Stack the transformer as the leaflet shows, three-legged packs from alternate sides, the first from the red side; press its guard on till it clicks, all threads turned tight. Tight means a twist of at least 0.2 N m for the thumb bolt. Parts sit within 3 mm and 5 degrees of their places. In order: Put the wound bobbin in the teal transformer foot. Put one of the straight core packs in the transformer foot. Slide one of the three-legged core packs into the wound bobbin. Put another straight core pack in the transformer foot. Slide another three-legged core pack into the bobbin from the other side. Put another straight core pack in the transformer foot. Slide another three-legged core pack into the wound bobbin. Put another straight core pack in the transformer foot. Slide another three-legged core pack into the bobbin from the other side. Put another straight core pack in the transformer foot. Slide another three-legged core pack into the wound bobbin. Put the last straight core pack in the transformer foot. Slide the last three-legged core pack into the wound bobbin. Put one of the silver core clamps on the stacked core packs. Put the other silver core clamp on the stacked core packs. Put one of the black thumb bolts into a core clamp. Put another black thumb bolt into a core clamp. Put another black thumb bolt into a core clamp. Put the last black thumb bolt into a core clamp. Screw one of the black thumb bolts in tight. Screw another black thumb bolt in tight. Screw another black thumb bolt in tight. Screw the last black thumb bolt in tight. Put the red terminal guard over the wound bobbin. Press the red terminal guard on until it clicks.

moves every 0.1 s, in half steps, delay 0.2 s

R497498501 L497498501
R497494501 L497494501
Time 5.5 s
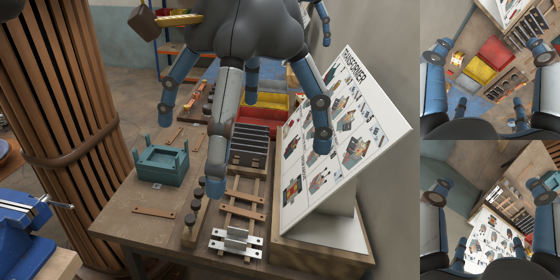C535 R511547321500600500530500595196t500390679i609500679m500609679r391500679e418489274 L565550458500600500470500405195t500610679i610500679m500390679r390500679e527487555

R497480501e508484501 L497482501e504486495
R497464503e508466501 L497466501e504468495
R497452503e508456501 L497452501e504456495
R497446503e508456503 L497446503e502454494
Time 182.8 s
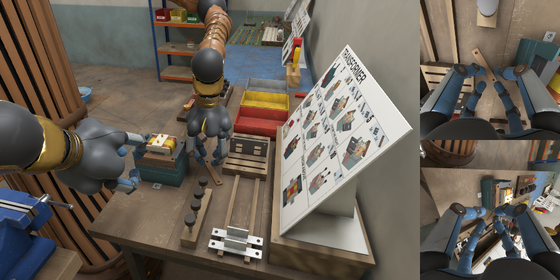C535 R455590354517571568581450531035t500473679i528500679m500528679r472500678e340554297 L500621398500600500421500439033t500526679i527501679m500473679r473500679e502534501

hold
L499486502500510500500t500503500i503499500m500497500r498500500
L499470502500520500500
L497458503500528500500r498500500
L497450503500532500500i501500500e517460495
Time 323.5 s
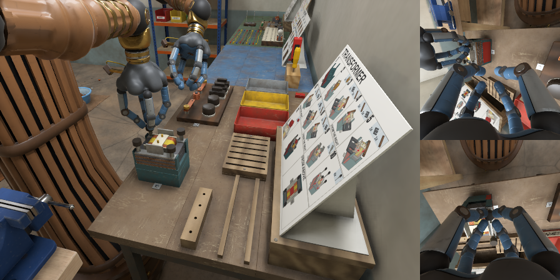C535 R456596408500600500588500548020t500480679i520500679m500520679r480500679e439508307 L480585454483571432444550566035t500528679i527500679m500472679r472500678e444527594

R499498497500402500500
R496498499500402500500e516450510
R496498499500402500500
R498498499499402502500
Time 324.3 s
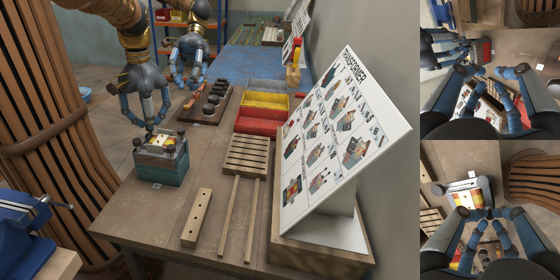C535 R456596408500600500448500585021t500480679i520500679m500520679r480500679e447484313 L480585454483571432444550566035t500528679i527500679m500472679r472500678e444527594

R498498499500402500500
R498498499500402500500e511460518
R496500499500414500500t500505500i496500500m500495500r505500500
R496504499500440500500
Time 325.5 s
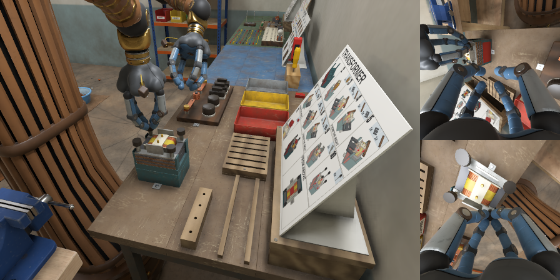C535 R456597408500600500418500557013t500484679i517500678m500517678r485500678e448481315 L480585454483571432444550566035t500528679i527500679m500472679r472500678e444527594

R496504499500600500500
R496504501500600500500e486550487
R496504501500602500500
R496504501500602500500
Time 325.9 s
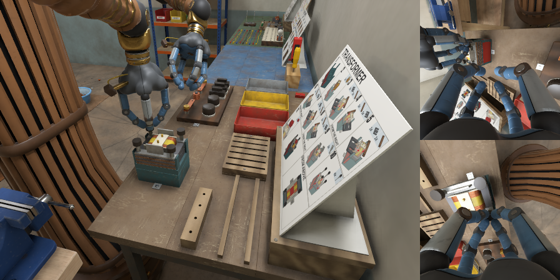C535 R456597408500600500480500598013t500484679i517500678m500517678r485500678e445492311 L480585454483571432444550566035t500528679i527500679m500472679r472500678e444527594

R496504501500600500500e482554490
R497504501500600500500r504500498
R497504501500602500500e481554493
R497504501501602498500
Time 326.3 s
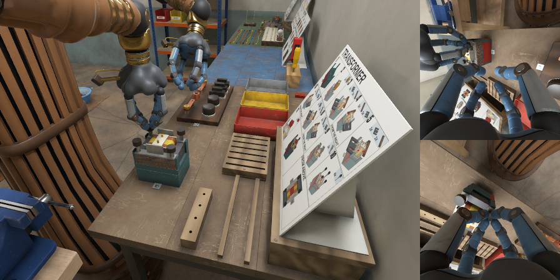C535 R456597408500600500561500579013t500484679i516500678m500516678r485500678e440505308 L480585454483571432444550566035t500528679i527500679m500472679r472500678e444527594

R497504501501600498500
R498504499500600500500e477558498
R498506499500602500500
R498506499501602498500i497501498m501496498r504499498e474560502
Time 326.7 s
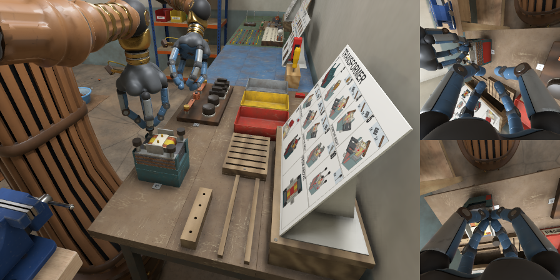C535 R456597408500600500597500525012t500484678i515500677m500515677r484500678e437514307 L480585454483571432444550566035t500528679i527500679m500472679r472500678e444527594

R498504499501602498500
R498506499500604500500
R498506499500606500500e470566513
R498506499500606500500t500504497i499500500
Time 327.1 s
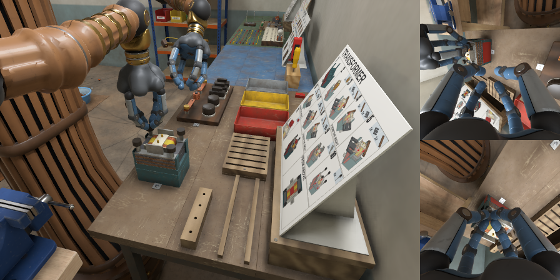C535 R456597408500600500587500451011t500484678i515500677m500515677r484500678e431527307 L480585454483571432444550566035t500528679i527500679m500472679r472500678e444527594

R498506499499586497500
R498506499499544497500e489528509
R498506499500514500500t500502500i497500499m500496498r505500498
Rr505500497
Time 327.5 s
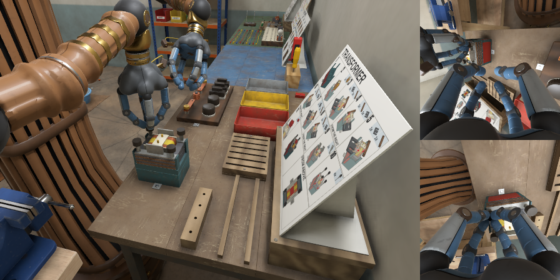C535 R456597408500600500528500404009t500487676i515500676m500515677r484500678e425541310 L480585454483571432444550566035t500528679i527500679m500472679r472500678e444527594

Rt500501500
R498504499500508500500r504500498
R498500499500522500500t500497501i500499500m500499500r501500500
R498496499501508498500t500494502i504500501m500503501r496500501
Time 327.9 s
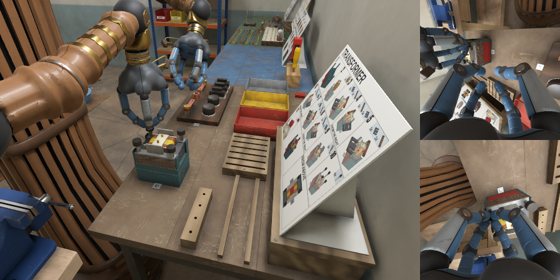C535 R456597408500600500526500403008t500488677i514500677m500515677r485500677e425541310 L480585454483571432444550566035t500528679i527500679m500472679r472500678e444527594

R498496499501456498500t500493502i505500502m499505502r495499502e516466491
R496498499498412499500i505500502
R496500499500398500500t500498501e531432485
R498498499502398501500m500501500
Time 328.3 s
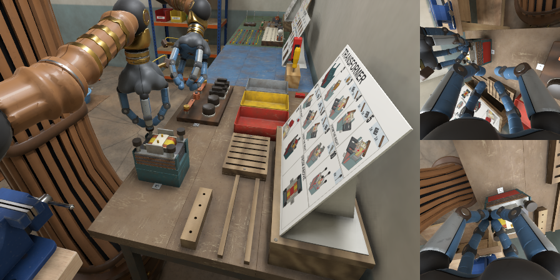C535 R456596408500600500533500406015t500482678i517500678m500517678r483500678e426539310 L480585454483571432444550566035t500528679i527500679m500472679r472500678e444527594

R499498497500400500500
R496498499500402500500e525442494
R496498499500402500500
R499498497500402500500e520444496
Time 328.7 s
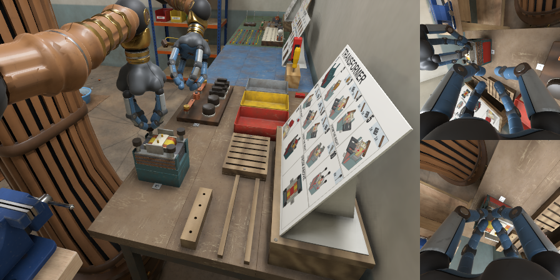C535 R456596408500600499594499466020t500480679i520500679m500519679r481500679e434522307 L480585454483571432444550566035t500528679i527500679m500472679r472500678e444527594

R499500497501402503500
R498500499499402502500e522446503
R496498499500402500500
R496498499500402500500e518450504
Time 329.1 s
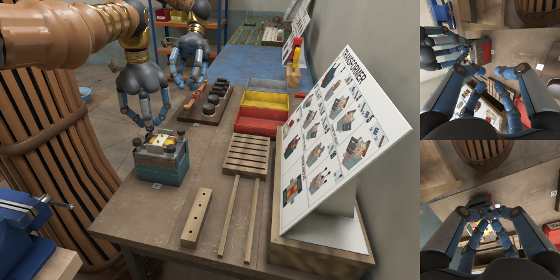C535 R456596408500600500592500540020t500480679i520500679m500519679r481500679e439510307 L480585454483571432444550566035t500528679i527500679m500472679r472500678e444527594

R496500499500402500500
R498498499500402500500e517448506
R497498497499402502500
R496498499499402502500
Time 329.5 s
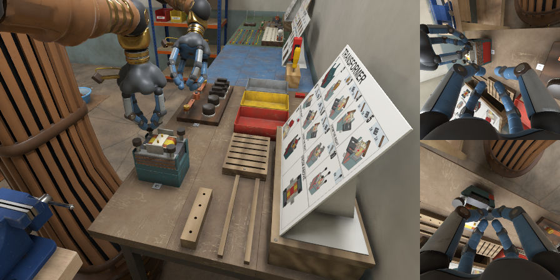C535 R456596408501600500547500588020t500480679i520500679m500519679r481500679e442502308 L480585454483571432444550566035t500528679i527500679m500472679r472500678e444527594

R498498499502402501500e512454508
R498498499502402501500
R498498499500402500500
R497500497500402500500e514456520
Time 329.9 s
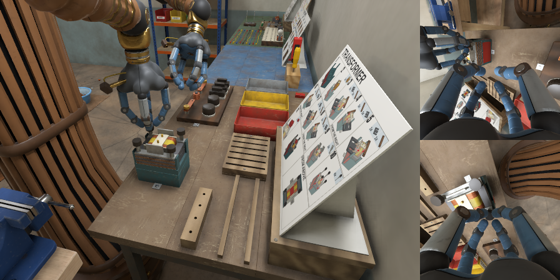C535 R456596408500600500473500596020t500480679i520500679m500519679r481500679e445491311 L480585454483571432444550566035t500528679i527500679m500472679r472500678e444527594

R497500497500402500500
R498498499500402500500
R496498499500404500500e511458517
R496500499500416500500t500505500i495500500m500496500r505500500
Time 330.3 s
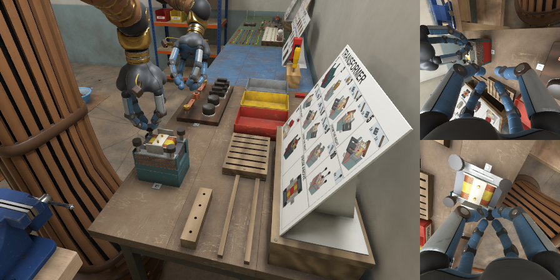C535 R456596408500600500410500543020t500480679i520500679m500519679r481500679e449479316 L480585454483571432444550566035t500528679i527500679m500472679r472500678e444527594

R496506499500438500500t500506497i492500496m500492496r508500496
R498508499502484501500t500502500i499500500m500499500r502500500
R498504499502544501500t500504498i495500497m500495498r505500497
R496504499500586500500t500505498i492499497m500493497r507500497e491536482
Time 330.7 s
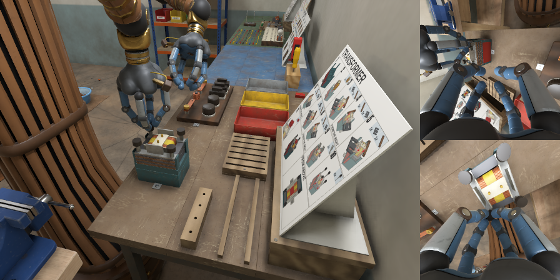C535 R456597408500600499400500491014t500483679i517500679m500517678r483500679e451474319 L480585454483571432444550566035t500528679i527500679m500472679r472500678e444527594

R497504497500600500500
R496504499500602500500i493500497
R496504499500602500500e488548485
R496504499500602500500
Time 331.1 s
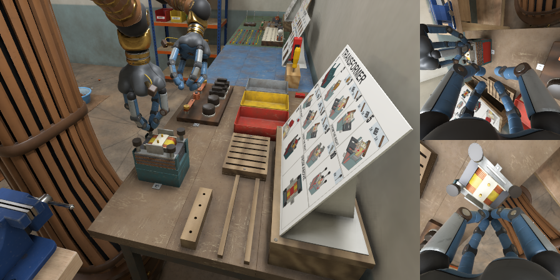C535 R456597408500600500413500549013t500484679i517500678m500516678r484500678e448483314 L480585454483571432444550566035t500528679i527500679m500472679r472500678e444527594

R496506499500600500500
R496506499501600498500i493501496e485552488
R496504499500602500500r506499497
R498504499500602500500
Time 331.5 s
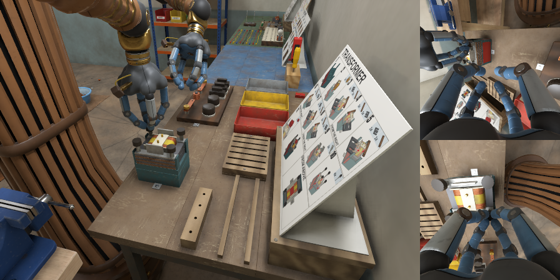C535 R456597408500600500471500596012t500484679i516499678m500516678r485500678e445493310 L480585454483571432444550566035t500528679i527500679m500472679r472500678e444527594

R498506499500602500500i494501497e484554492
R497506501500600500500
R496506499500600500500
R496506499500602500500t500505497m500497498e479558495
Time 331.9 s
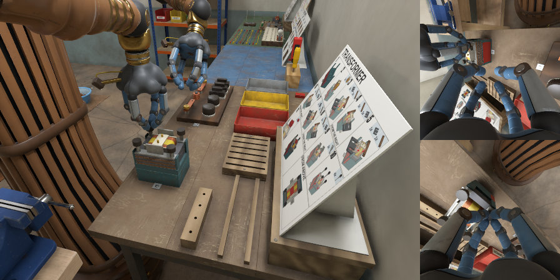C535 R456597408500600500537500593011t500484679i516499678m500515677r485500678e442501308 L480585454483571432444550566035t500528679i527500679m500472679r472500678e444527594

R497506501500602500500
R497506501501602498500
R496506499501602498500m500496498r507500497e475560500
R498506499500600500500t500503499
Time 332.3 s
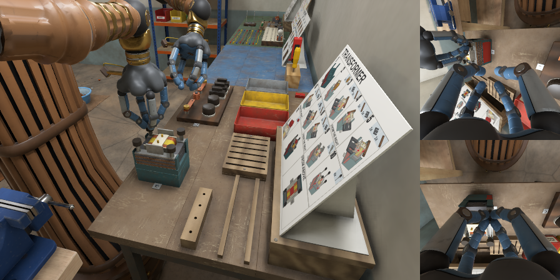C535 R456597408500600500591500542010t500485678i515499677m500515677r485500678e437513307 L480585454483571432444550566035t500528679i527500679m500472679r472500678e444527594

R498506499500600500500
R498506499500602500500e472564507
R498506499500604500500
R498506499500606500500e469566515
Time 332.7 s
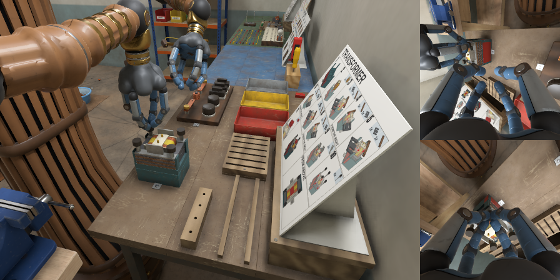C535 R456597408500600500595500468008t500487677i514500677m500514677r485500679e432526307 L480585454483571432444550566035t500528679i527500679m500472679r472500678e444527594

R498506499499608497500
R498506499499586497500
R498506499500544500500
R498506499500514500500
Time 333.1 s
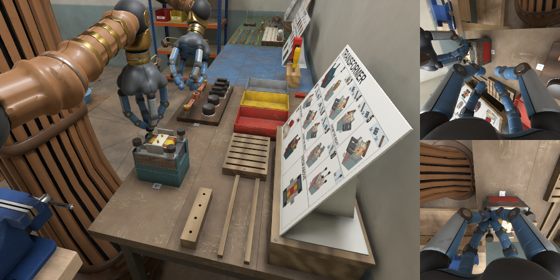C535 R456597408500600500544500410008t500487677i514500677m500514677r485500679e425540310 L480585454483571432444550566035t500528679i527500679m500472679r472500678e444527594

Re501496498
hold
hold
R498502499500516500500i496500498r506500496
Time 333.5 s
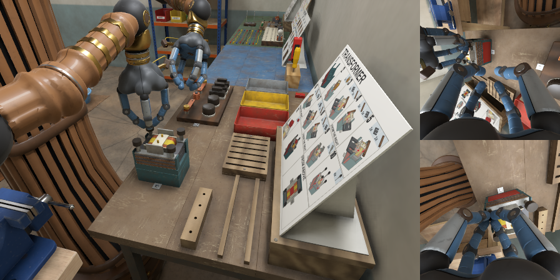C535 R456597408500600500526500403008t500487677i514500677m500514677r485500679e424543311 L480585454483571432444550566035t500528679i527500679m500472679r472500678e444527594

R498496499500522500500t500498501i499500500m500499500r502500498
R498496499501478498500t500494502i504500501m500503501r497500500
R498496499501426498500t500493502i506500502m500505502r495499501e524450485
R496498499500402500500r494500502
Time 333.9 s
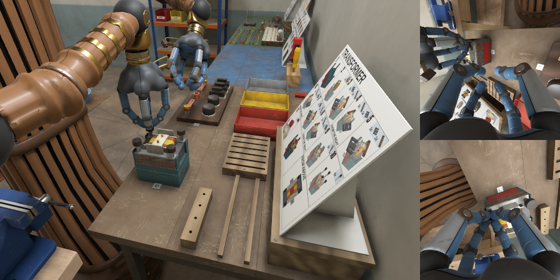C535 R456596408500600500521500402009t500487677i514500677m500515677r485501677e424543311 L480585454483571432444550566035t500528679i527500679m500472679r472500678e444527594

R496498499500398500500i503500501r497500501e531434485
R496498499500400500500t500499500
R499498497500402500500e525440490
R498500499501402503500
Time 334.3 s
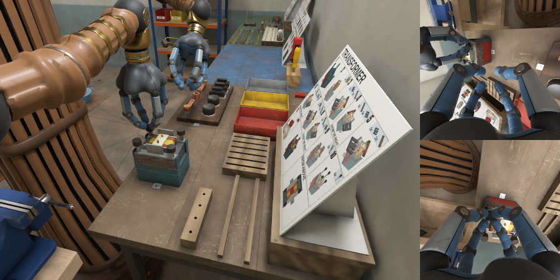C535 R456596408500600499575499434019t500481679i519500679m500519679r480500679e429532308 L480585454483571432444550566035t500528679i527500679m500472679r472500678e444527594

R498500499501402503500e523442495
R497498497500402500500
R496498499500402500500
R498498499502402501500e519446500
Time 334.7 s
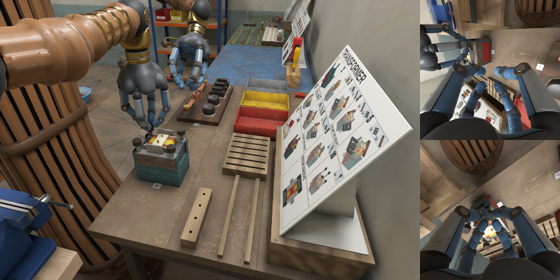C535 R456596408500600500600500505020t500480679i520500679m500519679r480500679e435519307 L480585454483571432444550566035t500528679i527500679m500472679r472500678e444527594

R499498497502402501500
R496498499500402500500
R496500499500402500500e519452511
R498498499500402500500
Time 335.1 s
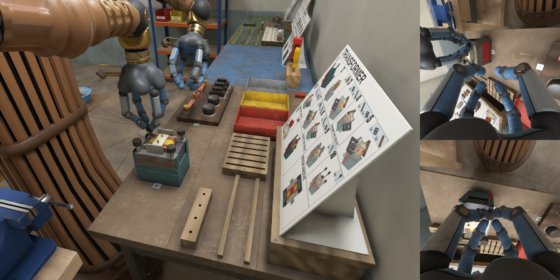C535 R456596408500600500562500579020t500480679i520500679m500519679r480500679e440505308 L480585454483571432444550566035t500528679i527500679m500472679r472500678e444527594

R498498499500402500500e516450508
R496500499500402500500
R496498499500402500500
R496498499500402500500e514454513
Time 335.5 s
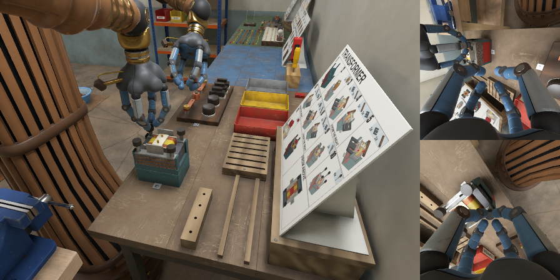C535 R456596408500600500490500600020t500480679i520500679m500519679r480500679e444494310 L480585454483571432444550566035t500528679i527500679m500472679r472500678e444527594

R499498497500402500500
R499500497500402500500
R496500499500402500500e513456517
R496498499500402500500
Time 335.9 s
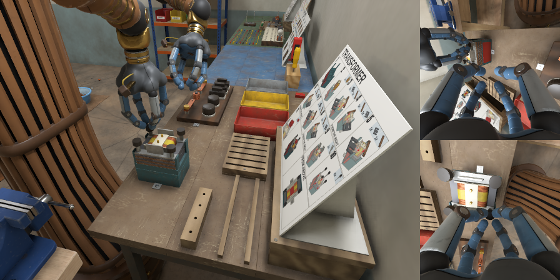C535 R456596408500600500431500572020t500480679i520500679m500519679r480500679e447486313 L480585454483571432444550566035t500528679i527500679m500472679r472500678e444526594

R498498499500406500500t500503500i497500500m500497500r503500500
R498504499500430500500t500502499i496500498m500496498r504500498
R496510499500462500500t500511494i484500491m500484491r516500491
R497506497500520500500t500503500i500500501m500499500r503500500e500510500
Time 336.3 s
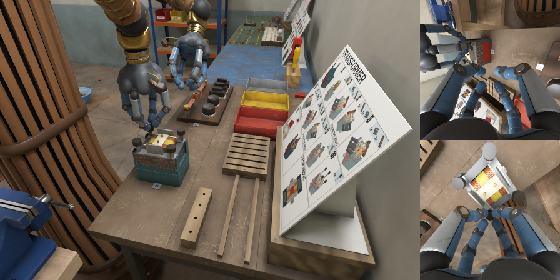C535 R456596408500600500400500506019t500481679i519500679m500519679r481500679e449477317 L480585454483571432444550566035t500528679i527500679m500472679r472500678e444527594

R499504497500574500500t500504499i494500498m501494498r504500499
R499506497502598501500m500495498r503499499
R499506497500602500500r503499498e486552478
R498506499500602500500t500501499
